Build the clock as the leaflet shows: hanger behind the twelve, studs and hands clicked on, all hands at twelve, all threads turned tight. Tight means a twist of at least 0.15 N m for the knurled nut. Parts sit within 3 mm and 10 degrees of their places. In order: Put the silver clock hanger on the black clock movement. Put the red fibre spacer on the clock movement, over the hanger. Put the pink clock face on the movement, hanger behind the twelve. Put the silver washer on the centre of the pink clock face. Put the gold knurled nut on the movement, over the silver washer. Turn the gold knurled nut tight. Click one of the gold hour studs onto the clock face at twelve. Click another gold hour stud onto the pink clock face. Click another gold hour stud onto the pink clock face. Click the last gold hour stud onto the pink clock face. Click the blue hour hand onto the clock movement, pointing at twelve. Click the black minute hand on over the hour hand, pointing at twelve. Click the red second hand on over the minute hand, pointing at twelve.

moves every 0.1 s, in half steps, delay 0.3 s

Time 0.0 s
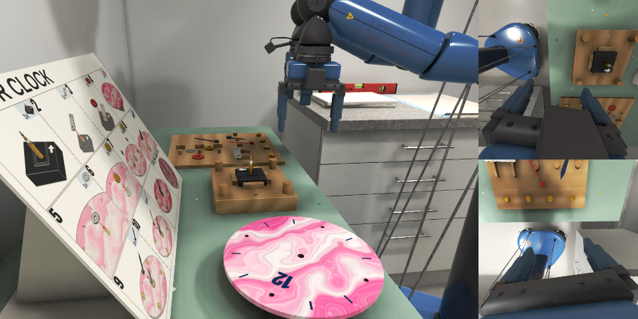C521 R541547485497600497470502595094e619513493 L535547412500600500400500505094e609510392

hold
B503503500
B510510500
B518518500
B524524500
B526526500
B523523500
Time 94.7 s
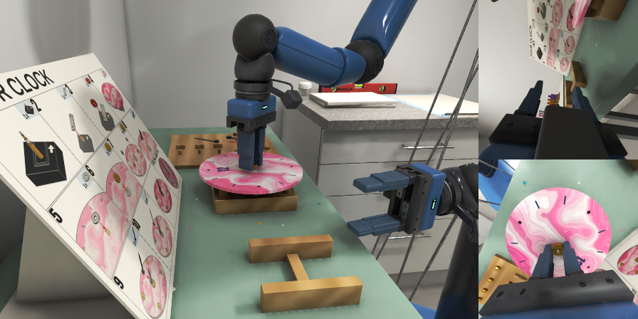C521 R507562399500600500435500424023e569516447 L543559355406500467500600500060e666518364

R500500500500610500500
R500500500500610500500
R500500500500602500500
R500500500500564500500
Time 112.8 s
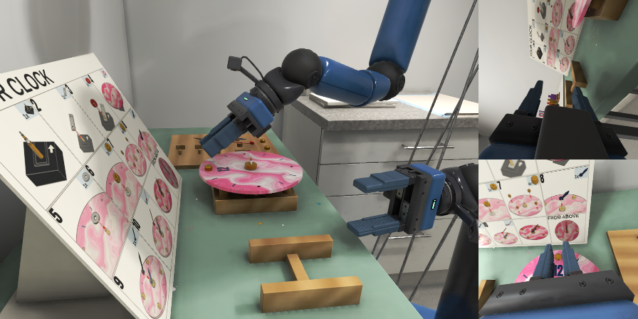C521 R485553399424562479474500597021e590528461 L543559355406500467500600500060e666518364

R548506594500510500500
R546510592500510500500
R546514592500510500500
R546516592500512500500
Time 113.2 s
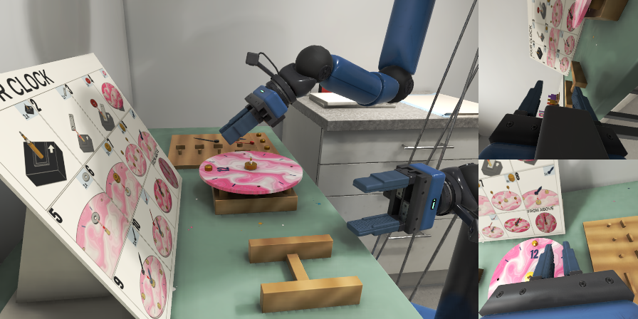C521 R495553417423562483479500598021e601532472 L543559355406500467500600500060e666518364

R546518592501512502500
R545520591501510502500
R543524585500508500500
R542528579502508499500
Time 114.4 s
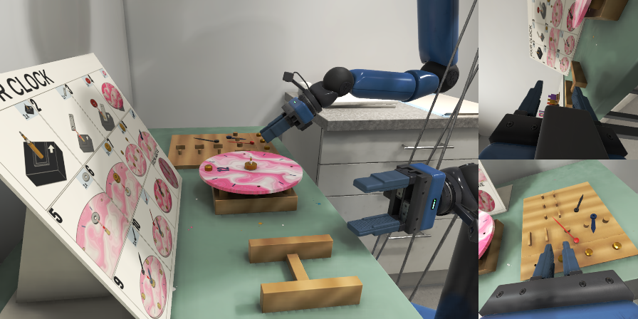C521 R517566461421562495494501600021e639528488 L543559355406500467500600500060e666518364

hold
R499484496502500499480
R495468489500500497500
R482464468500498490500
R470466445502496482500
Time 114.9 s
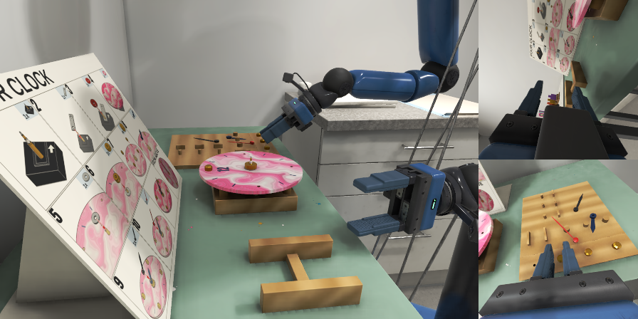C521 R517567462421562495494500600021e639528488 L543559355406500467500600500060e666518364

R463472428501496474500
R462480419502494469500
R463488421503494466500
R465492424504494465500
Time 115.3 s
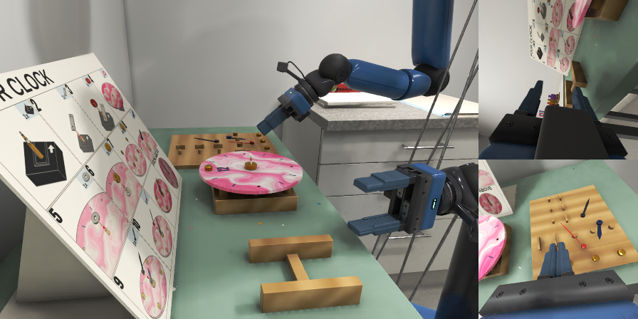C521 R514560455426567495492500600000e630530487 L543559355406500467500600500060e666518364

R469496429504494465500
R470496431503494466500
R470498431503492466500
R468498432504492465500
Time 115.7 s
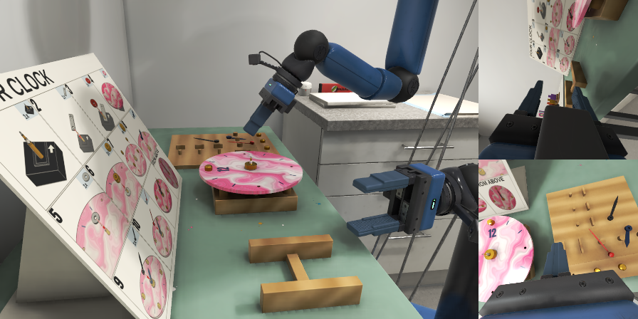C521 R505557437445584494488499599000e605533476 L543559355406500467500600500060e666518364

R466498428506494467500
R465500424506494467500
R465502424505494469500
R465504427506494474500
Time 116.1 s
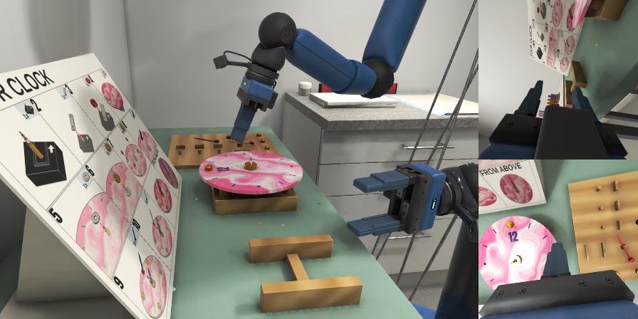C521 R498556422469595495483500599000e582526462 L543559355406500467500600500060e666518364

R470508438503496480500
R477510450502498486500
R484512467501498492500
R490510483
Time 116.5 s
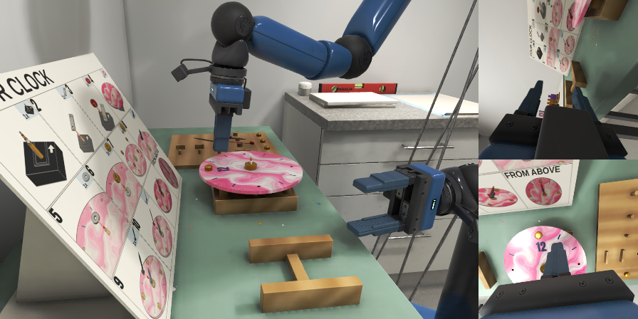C521 R491557405493600499478499598000e561511448 L543559355406500467500600500060e666518364

R497506492
hold
R500500500
hold
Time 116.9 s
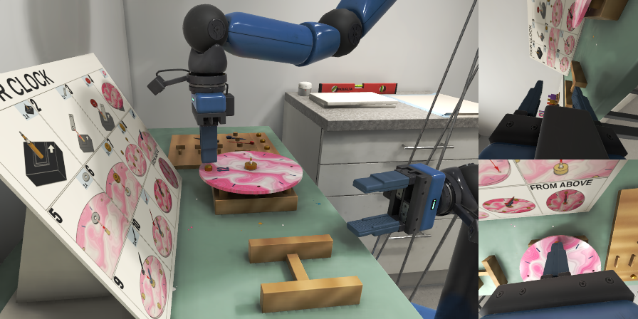C521 R487559397500600501477499597000e553501441 L543559355406500467500600500060e666518364

hold
R500504500
R500506500
R500504500
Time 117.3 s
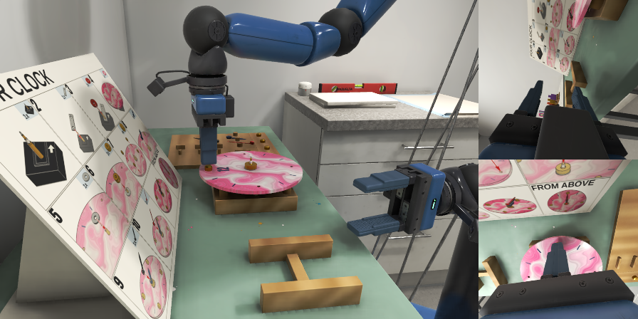C521 R487559396500600500477500597000e553501441 L543559355406500467500600500060e666518364

hold
hold
R500504500
R500510500
R501512502
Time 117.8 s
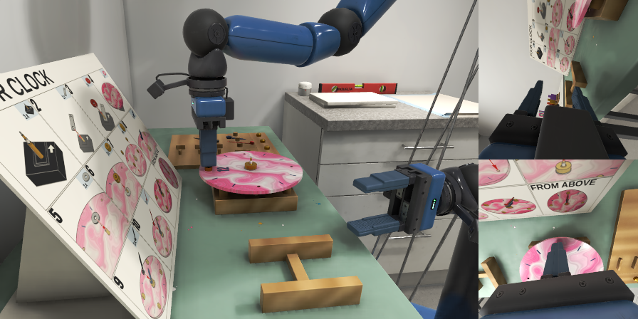C521 R487561396500600500477500597000e553501441 L543559355406500467500600500060e666518364

R501516502
R501518502
hold
hold
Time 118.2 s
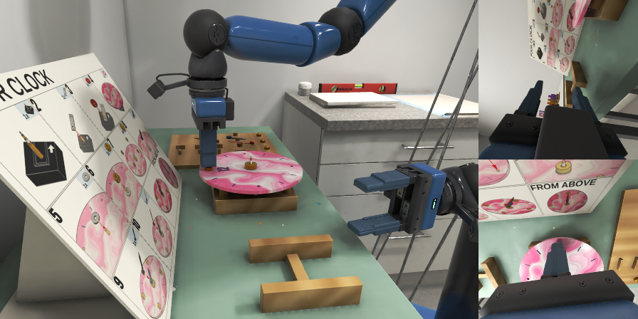C521 R487561396499600500477500597000e553500441 L543559355406500467500600500060e666518364

R501510502
R501504502
R501496502
R501492502
R500492500
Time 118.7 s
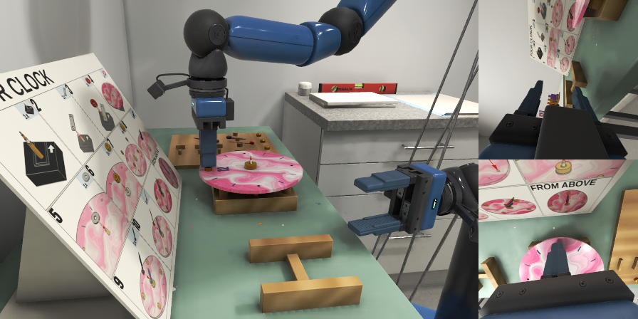C521 R487561396500600500477500597000e553500441 L543559355406500467500600500060e666518364

hold
hold
hold
R503490508500500500521
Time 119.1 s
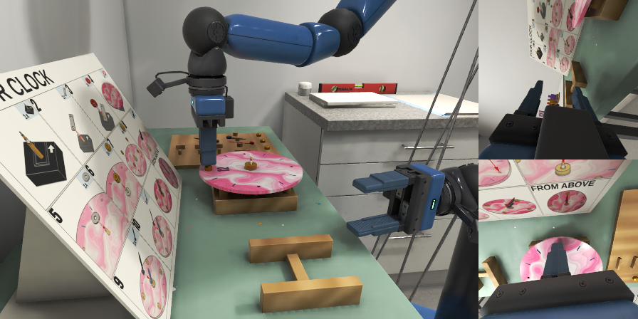C521 R486560396500600500477500597000e553501441 L543559355406500467500600500060e666518364

R510482517500500503500
R520484538497502510500
R529490558496504515500
R536494575495506523500
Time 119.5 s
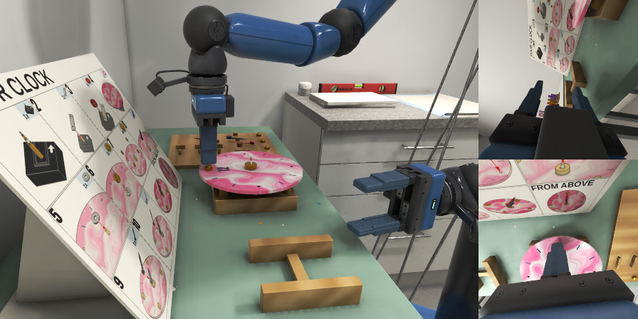C521 R487559397500600500477500597000e553501441 L543559355406500467500600500060e666518364

R541496584494506529500
R541500584496506532500
R536502578494506533500
R534504574494506533500
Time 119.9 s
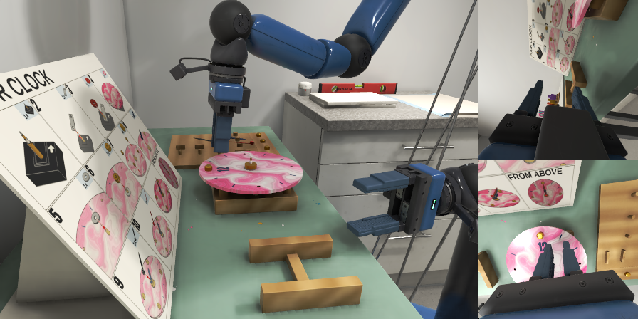C521 R492556408488599497480500598021e566516451 L543559355406500467500600500060e666518364

R532504573496508535500
R532504573497508534500
R532506573497506534500
R534508574497506534500
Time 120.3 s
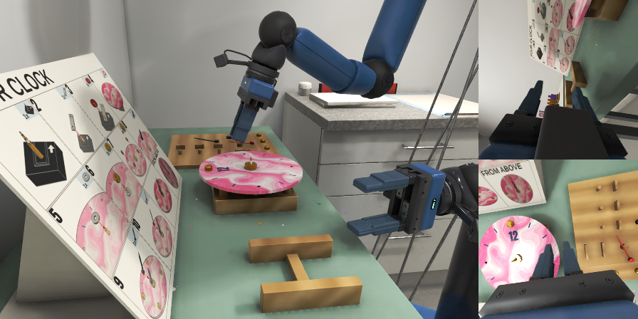C521 R501556426463593493484501599021e588529466 L543559355406500467500600500060e666518364

R535512576497508534500
R536518575497506534500
R538524574498506528500
R530528559499504523500
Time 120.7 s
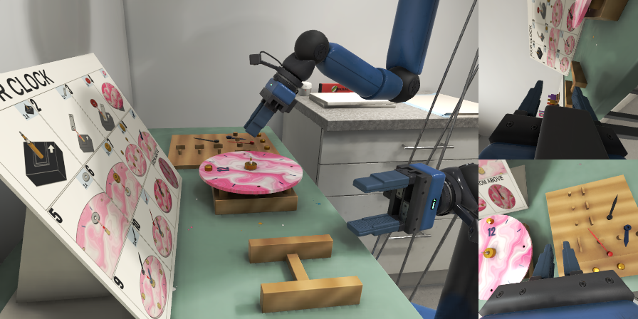C521 R508557442440580493489500599021e612533480 L543559355406500467500600500060e666518364

R520530542500502517500
R511528526
R504522512500502503500
R500512503
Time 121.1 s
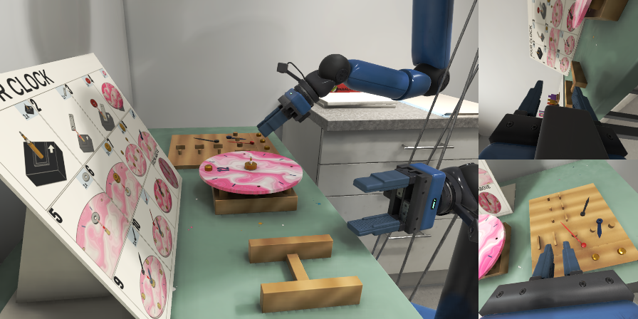C521 R516562458424565495493500600021e635529488 L543559355406500467500600500060e666518364

hold
hold
hold
hold
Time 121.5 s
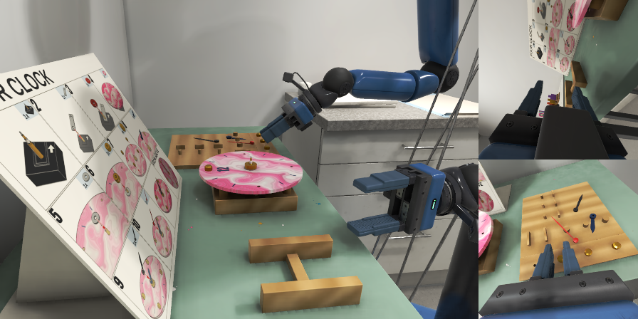C521 R517567461421562495494500600021e639528488 L543559355406500467500600500060e666518364

R498484497500500500479
R495470489500500497500
R484464467502498489500
R470464445502496482500
R463472428501494474500
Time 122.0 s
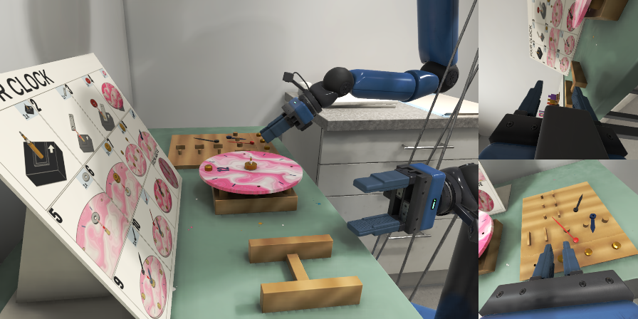C521 R517565461421562495494500600021e639528488 L543559355406500467500600500060e666518364

R460482420502494469500
R461488422503494466500
R466492426503494466500
R469494429503494466500
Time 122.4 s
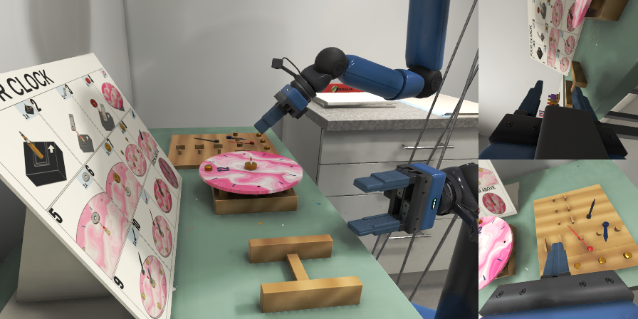C521 R512558450430571494492500600000e624532485 L543559355406500467500600500060e666518364

R470496431504494465500
R470498431504492465500
R468498432504492465500
R467498430506494467500
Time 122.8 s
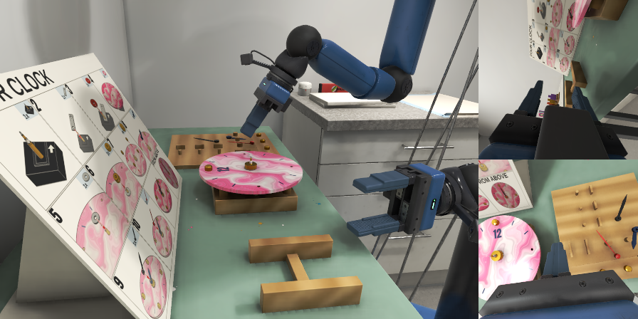C521 R504556433451587494487500599000e599532473 L543559355406500467500600500060e666518364

R466500426507494468500
R465502424505494469500
R464504425503494473500
R469508436503496480500
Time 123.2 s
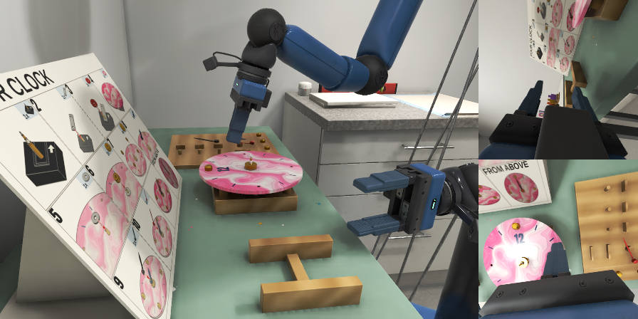C521 R497556420473596495482500598000e576523459 L543559355406500467500600500060e666518364

R476510449502498486500
R484512467501498492500
R490510483
R497506492
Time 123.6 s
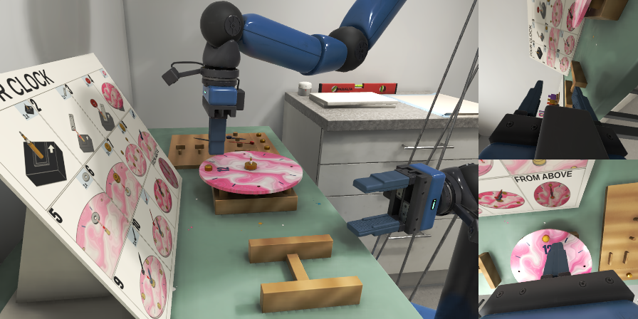C521 R489557401496600500478500597000e558508445 L543559355406500467500600500060e666518364

hold
hold
hold
R500504500
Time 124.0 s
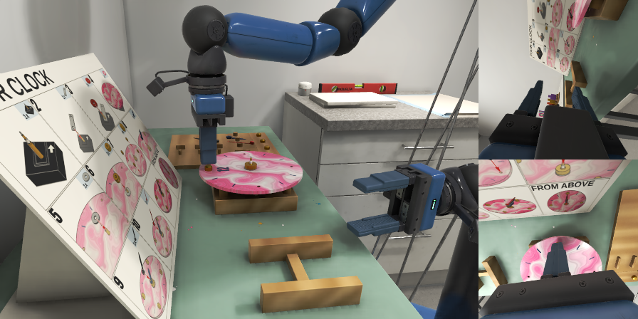C521 R487559396500600500477500597000e553500441 L543559355406500467500600500060e666518364

R500508500
hold
hold
hold
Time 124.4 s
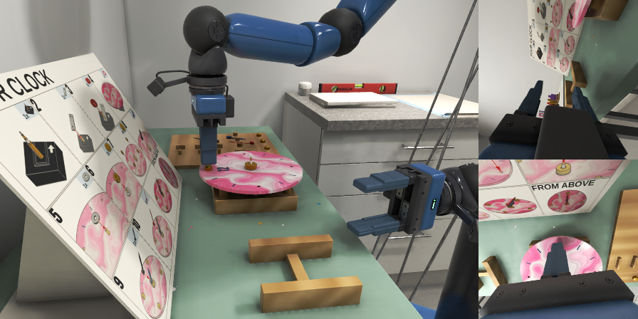C521 R487560396500600500477500597000e553501441 L543559355406500467500600500060e666518364

R500496500
R500494500
R500494500
hold
hold
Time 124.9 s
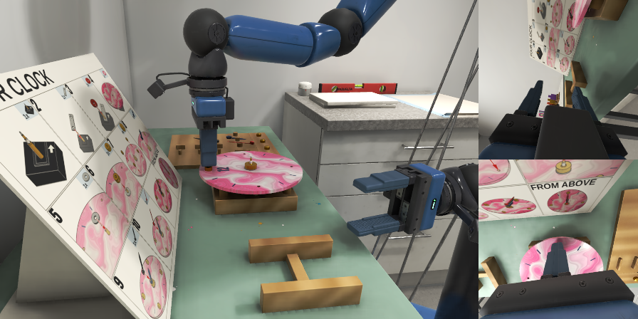C521 R487560396500600500477500597000e553501441 L543559355406500467500600500060e666518364

hold
R503492508500500500521
R508484519500500503500
R520484538497502510500
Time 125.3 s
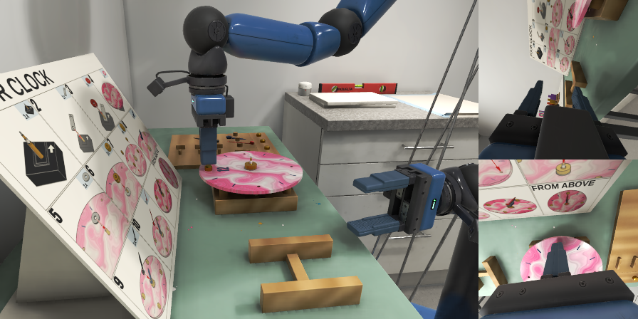C521 R487560396500600500477500597000e553501441 L543559355406500467500600500060e666518364

R529488558496504515500
R536494575495506523500
R541496584494506529500
R541498584494506533500
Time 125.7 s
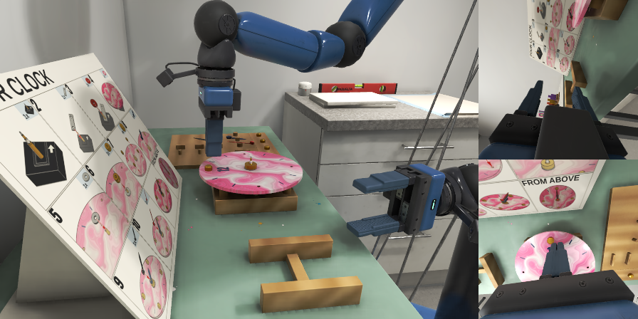C521 R489557402495600499478500597008e557507445 L543560355406500467500600500060e666518364

R536500578494506533500
R534504574496508532500
R532506573497508534500
R531506571496506535500
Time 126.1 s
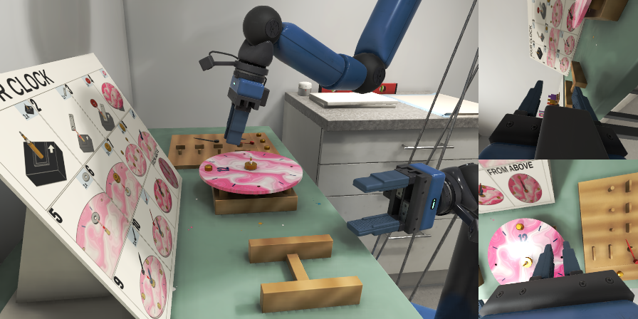C521 R498556420472596494482501598021e577524459 L543559355406500467500600500060e666518364

R532506573496506535500
R535508576497508534500
R538510576497508534500
R536516575499506533500
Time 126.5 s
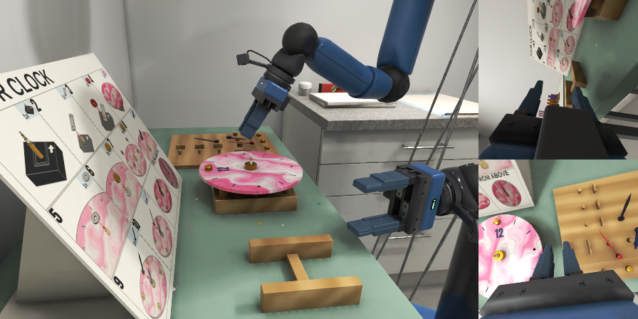C521 R505557436448585493487501599021e599532473 L543559355406500467500600500060e666518364

R535524573499504530500
R529528561499504523500
R521530544499504516500
R512528523499502508500
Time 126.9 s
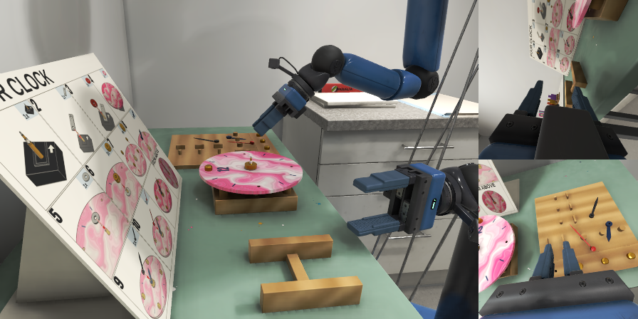C521 R513560453428570494492500600021e625532485 L543559355406500467500600500060e666518364

R505522511501500504500
R501512504
hold
hold
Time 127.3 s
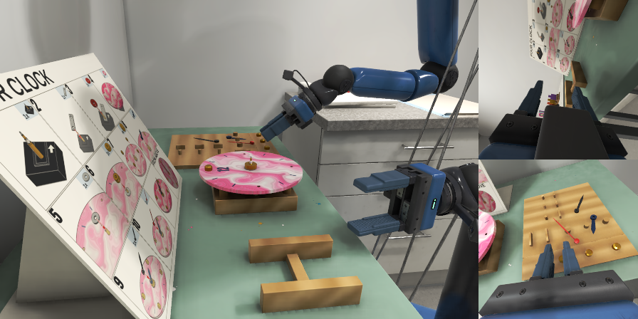C521 R517566461422562495494500600021e639528488 L543559355406500467500600500060e666518364

hold
hold
R500510500
R500520500
R500522500
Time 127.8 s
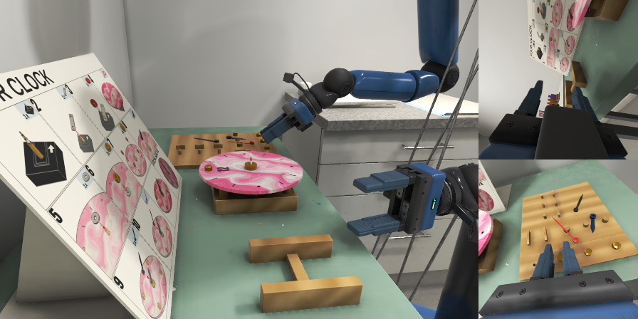C521 R517567462421561495494500600021e640528488 L543559355406500467500600500060e666518364

R500518500
R500510500
hold
hold
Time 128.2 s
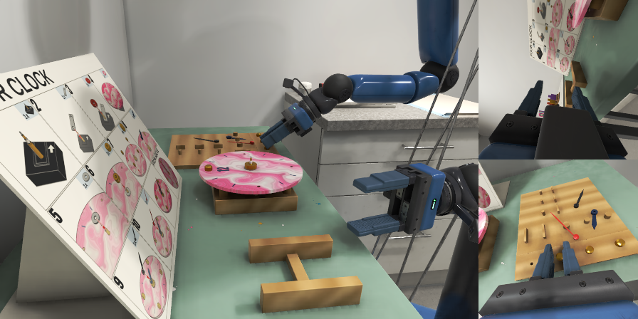C521 R517571462421562495494500600021e639528488 L543559355406500467500600500060e666518364

R500498500500502500479
hold
R500500500
hold
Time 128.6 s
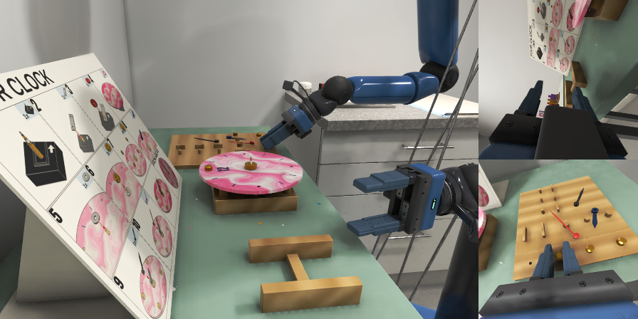C521 R517572462421561495494500600021e639528488 L543559355406500467500600500060e666518364

hold
hold
hold
hold
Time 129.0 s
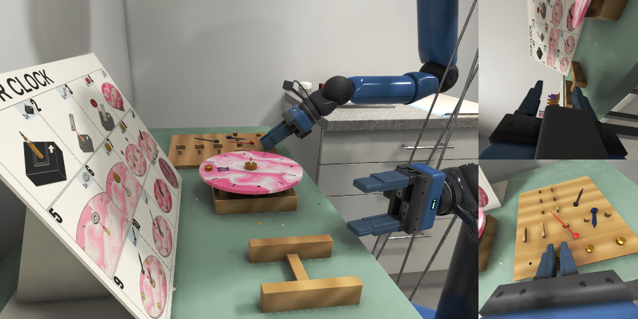C521 R517572462421561496495500600013e639528488 L543559355406500467500600500060e666518364

R500484497
R500466493500498500500
R497456472500496500500
R495450449500492500500
R492456424500488500500
R492466410500486500500
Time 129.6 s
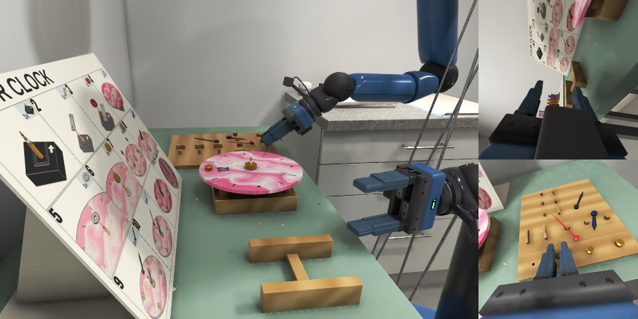C521 R517569461421561496494500600013e639528489 L543559355406500467500600500060e666518364

R492472403499486498500
R491478401499484498500
R491484398500482500500
R491488398500482500500
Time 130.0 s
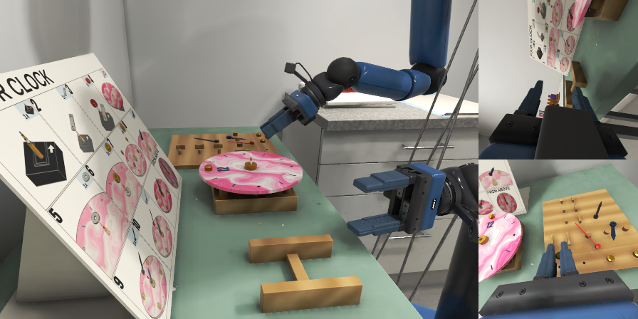C521 R516559445422561489486499599013e631530491 L543559355406500467500600500060e666518364

R491490398497480500500
R492492400497480500500
R492496400500482500500
R492498400500484500500
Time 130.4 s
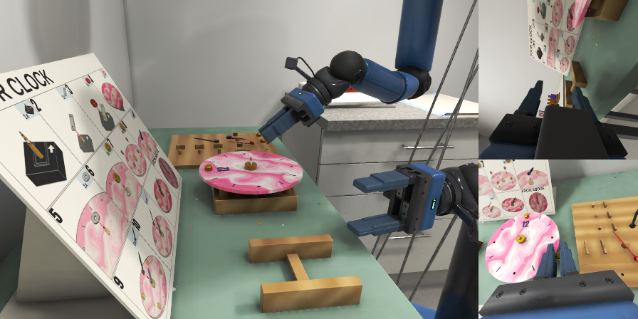C521 R514555423424562480474499597013e619532486 L543559355406500467500600500060e666518364

R494500406500486500500
R494504413500488500500
R495506427500490500500
R496508444
